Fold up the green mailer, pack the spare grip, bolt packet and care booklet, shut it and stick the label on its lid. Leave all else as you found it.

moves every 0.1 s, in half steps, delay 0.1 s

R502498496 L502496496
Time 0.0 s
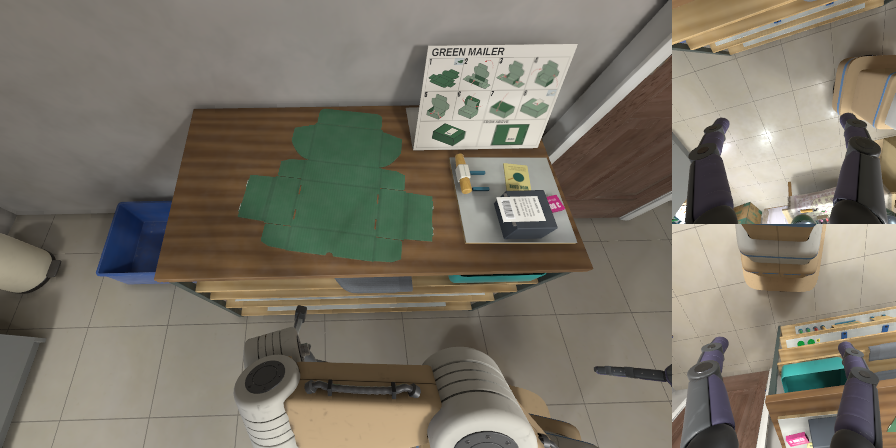C564 R655666247500600500402500519126t500426646i500574647e707587235 L482662254500600500598500481126t500575646i500426647e536584241

B500502500
B502507502
B504514503
L500500500 B505522505
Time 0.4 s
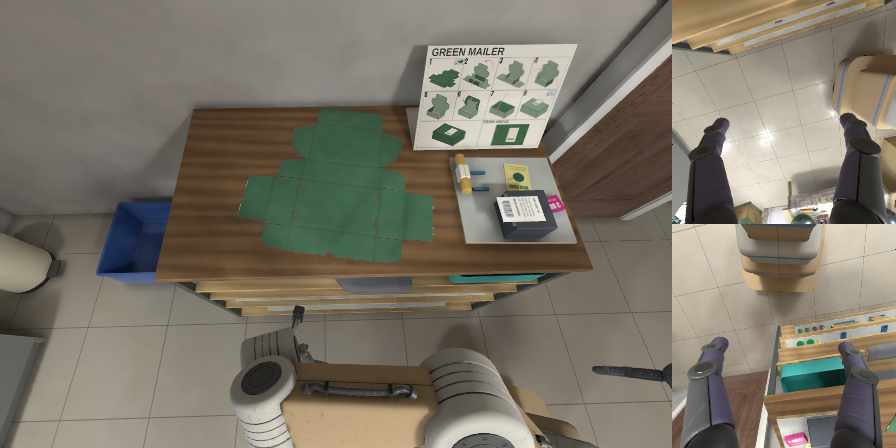C564 R654666248500600500402500519126t500426646i500574647e706587236 L480661254500600500598500481126t500575646i500426647e534584241

B507530506
B509537508
B510543510
B511549511
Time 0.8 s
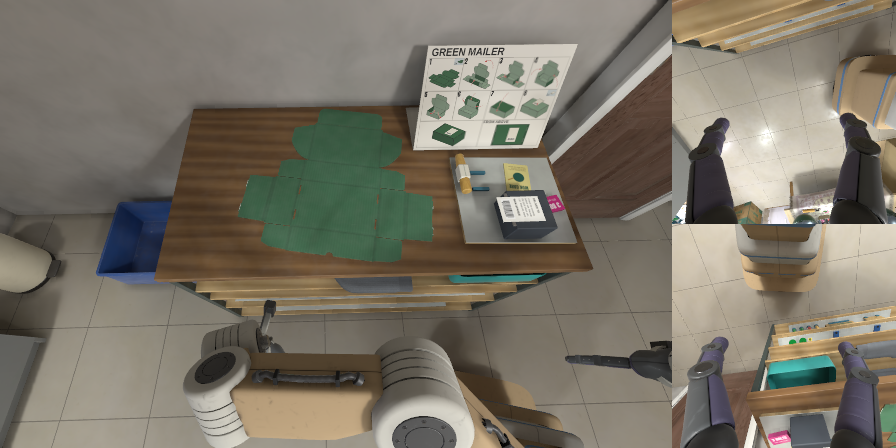C564 R640666253500600500401500517126t500426646i500574647e694587241 L466662256500600500599500483126t500575646i500426647e522584244

B512554512
B514559513
B515563514
B515566515
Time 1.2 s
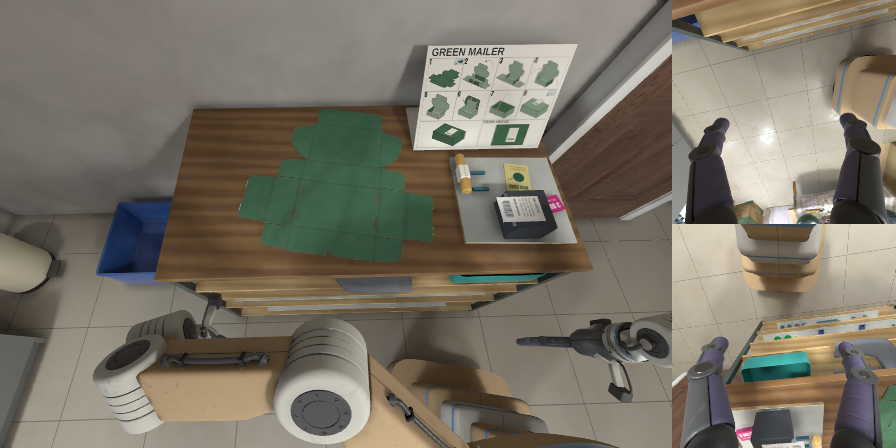C564 R615666263500600500401500513126t500426646i500574647e670587252 L442662259500600500599500487126t500575646i500426647e499584249

B516570516
B516571516
B517573516
B516572516
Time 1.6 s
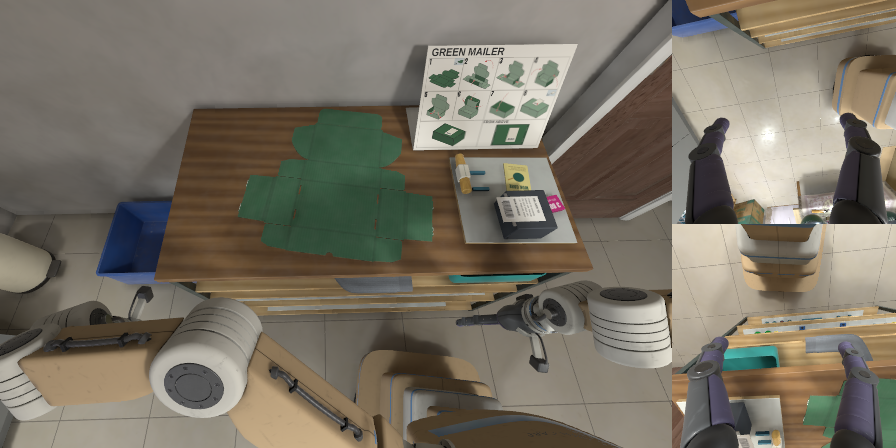C564 R583666273500600499400500509126t500426646i500574647e640587265 L410662262500600500600500491126t500575646i500426647e469584254

B516572516
B516571516
B516569515
R503498499 B515566515
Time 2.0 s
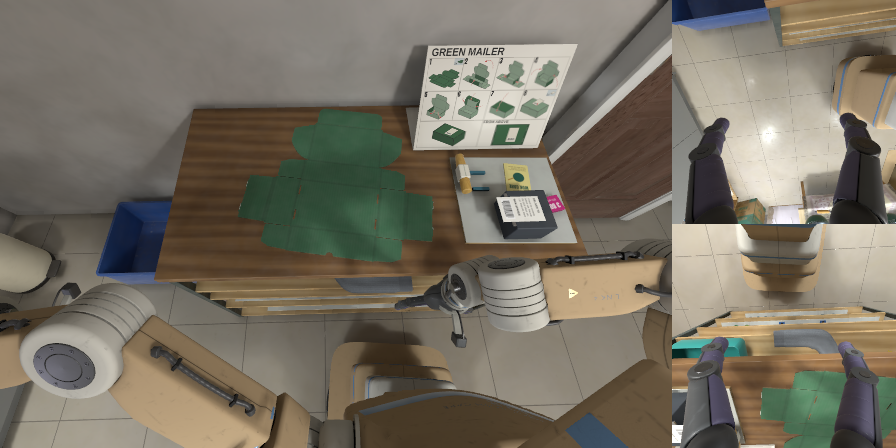C564 R551666282500600499400500504126t500426646i500574647e607587277 L378662262500600500600500496126t500575646i500426647e437584258

B515564514
B514559513
B512553512
B511549511
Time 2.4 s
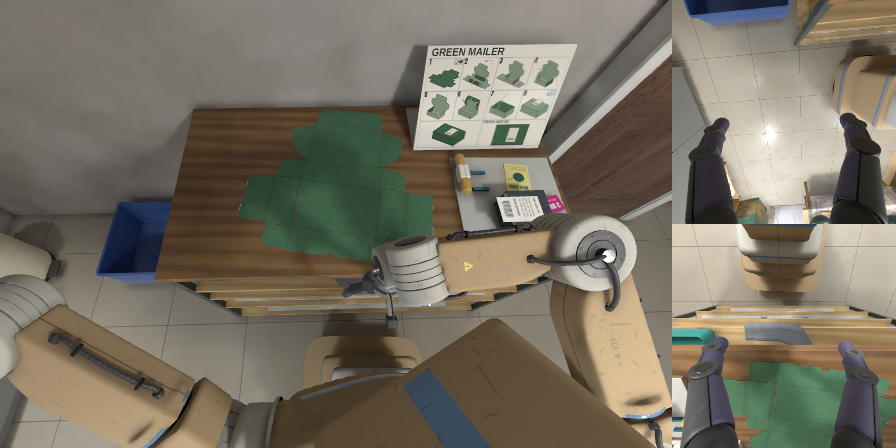C564 R522666289500600499400500500126t500426646i500574647e579587286 L351662262500600500600500500126t500575646i500426647e409584260

B510542509
B509536508
B507529507
B505521505
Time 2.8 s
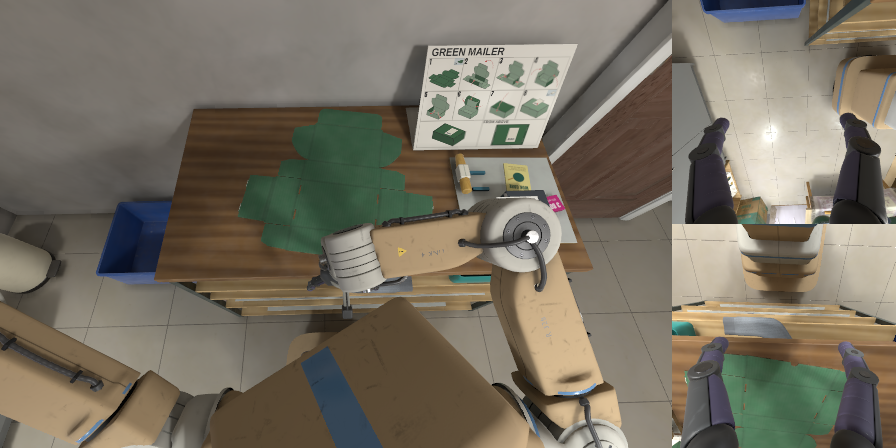C564 R503666293500600499400500497126t500426646i500574647e559587291 L332662261500600500600500503126t500575646i500426647e390584261

B503515503
hold
hold
hold
